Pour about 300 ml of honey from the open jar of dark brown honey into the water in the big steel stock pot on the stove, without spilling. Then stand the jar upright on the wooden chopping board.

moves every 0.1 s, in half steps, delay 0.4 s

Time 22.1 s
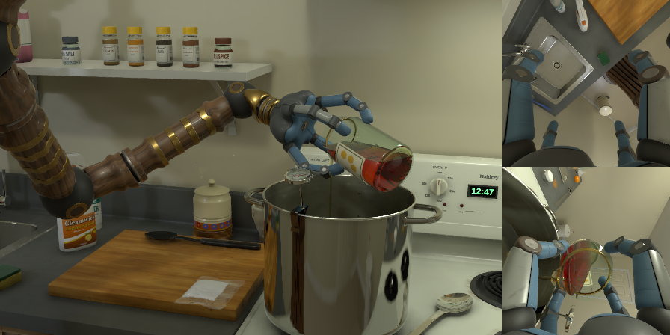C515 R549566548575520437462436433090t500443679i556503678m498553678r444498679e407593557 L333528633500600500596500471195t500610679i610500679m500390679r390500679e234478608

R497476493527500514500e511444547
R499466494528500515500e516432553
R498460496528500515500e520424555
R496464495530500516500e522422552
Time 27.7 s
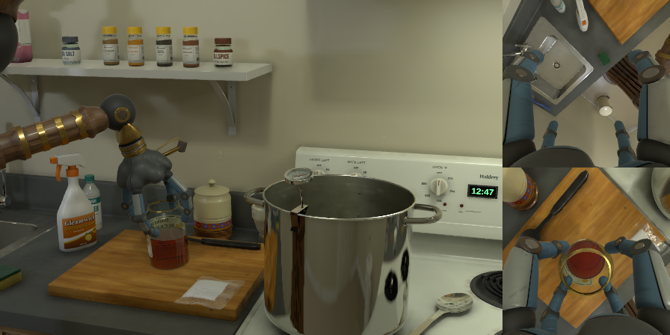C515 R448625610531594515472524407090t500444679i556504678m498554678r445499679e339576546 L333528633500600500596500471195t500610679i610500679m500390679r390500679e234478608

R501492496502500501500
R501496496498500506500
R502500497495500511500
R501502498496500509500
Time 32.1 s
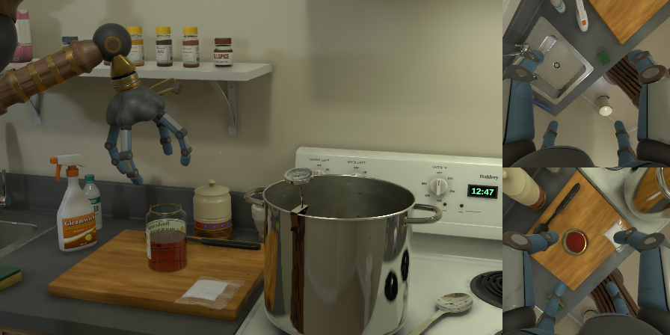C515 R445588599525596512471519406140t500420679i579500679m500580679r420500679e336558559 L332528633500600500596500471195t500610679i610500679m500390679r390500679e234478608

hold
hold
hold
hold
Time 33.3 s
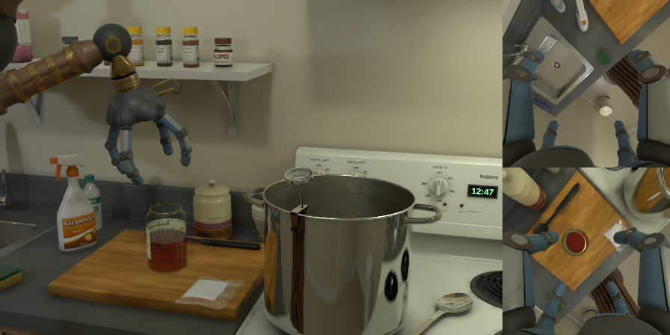C515 R445588599525596512471519406140t500420679i579500679m500580679r420500679e337558559 L332528633500600500596500471195t500610679i610500679m500390679r390500679e234478608

hold
hold
hold
hold
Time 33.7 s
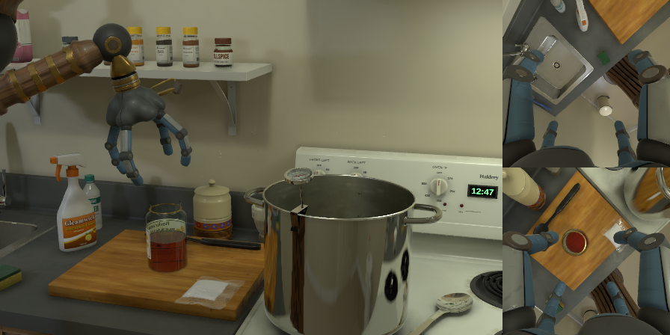C515 R445588599525596512471519406140t500420679i579500679m500580679r420500679e337558559 L332528633500600500596500471195t500610679i610500679m500390679r390500679e234478608

done
